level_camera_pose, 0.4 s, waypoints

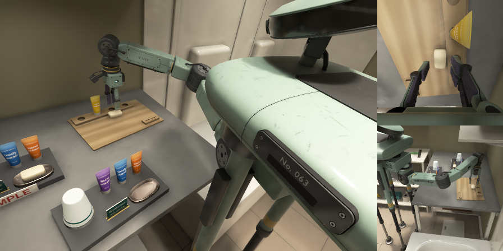R -260 491 785, 1 100 -1, -62 1 78, 49. Base. Camera 1408, 8 58 81, 99 -14 0
R435623446501600499438501578049 B500500500

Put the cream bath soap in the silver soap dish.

R435633446500600500438500579049
